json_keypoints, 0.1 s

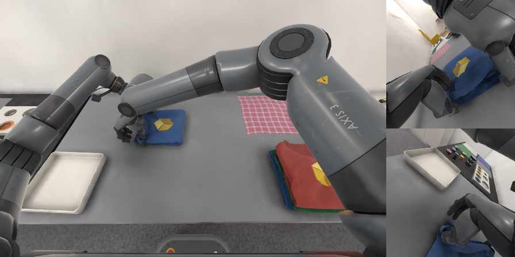R 478 220 820, 0 -15 -99, 0 99 -15, 41, tips 16 18 124, 26 76 125, 6 76 124, -15 76 121. L 622 210 821, 5 -14 -99, 0 99 -14, 41, tips 17 -18 124, 26 -76 124, 6 -76 125, -15 -76 121. Base. Head 0 50. Camera 127 0 1292, 64 0 -77, 0 -100 0
{"right": {"points": [477.9, 237.1, 938.4, 478.5, 189.2, 824.2, 478.3, 249.8, 815.2], "thumb": [16.3, 18.1, 123.6], "index": [26.2, 75.7, 124.9], "middle": [5.6, 75.8, 124.5], "ring": [-15.2, 76.1, 121.1]}, "left": {"points": [616.0, 226.7, 939.5, 621.8, 240.4, 816.5, 621.5, 179.8, 825.0], "thumb": [16.6, -18.1, 123.7], "index": [26.2, -75.6, 124.5], "middle": [5.6, -76.0, 124.5], "ring": [-15.2, -75.9, 121.0]}, "base": [0.0, 0.0, 0.000], "head": [0.001, 0.873]}

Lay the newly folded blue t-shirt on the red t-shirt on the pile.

{"right": {"points": [477.0, 249.5, 938.5, 477.6, 203.0, 823.9, 477.4, 261.9, 815.4], "thumb": [17.3, 18.3, 123.6], "index": [26.2, 74.7, 124.9], "middle": [5.6, 74.8, 124.5], "ring": [-15.2, 75.0, 121.1]}, "left": {"points": [615.4, 238.8, 939.2, 620.8, 252.3, 816.5, 620.6, 193.5, 824.3], "thumb": [17.1, -19.2, 123.7], "index": [26.1, -74.4, 124.5], "middle": [5.6, -74.8, 124.5], "ring": [-15.2, -74.7, 121.0]}, "head": [0.001, 0.871]}
